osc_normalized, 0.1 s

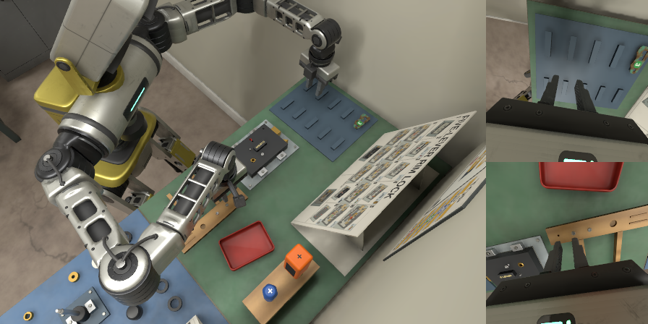R 357 -92 62, 0 1 -100, -50 -87 -1, 20. L 500 316 81, -1 1 -100, 83 -55 -2, 32. Base. Camera 551 -396 896, -20 43 -88, 95 31 -6

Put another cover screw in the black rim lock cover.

[-0.004, -0.012, -0.033, 0.000, 0.000, 0.000, 0.63, 0.000, 0.000, 0.000, 0.000, 0.000, 0.000, 0.42, 0.000, 0.000, 0.000]
